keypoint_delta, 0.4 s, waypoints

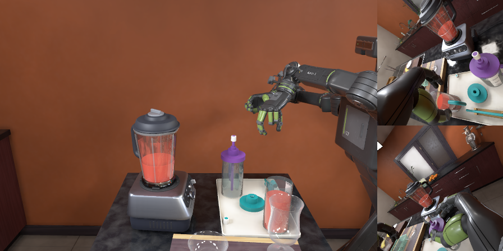R 290 351 1284, -27 26 -93, -96 -1 28, 35, tips 15 22 124, 23 72 126, 6 72 125, -10 40 66, -21 39 60. L 293 371 1059, 6 99 -11, 88 0 48, 56, tips 15 -11 124, 24 -82 126, 6 -82 125, -10 -40 66, -21 -39 59. Base. Camera 1604, 0 31 95, 100 1 0

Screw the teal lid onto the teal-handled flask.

R500501506504498499496498501t500500500i500500500m500501500r500500500l500500500 L498510504494500496506500504t501493500i500503500m500503500r500500499l501500499
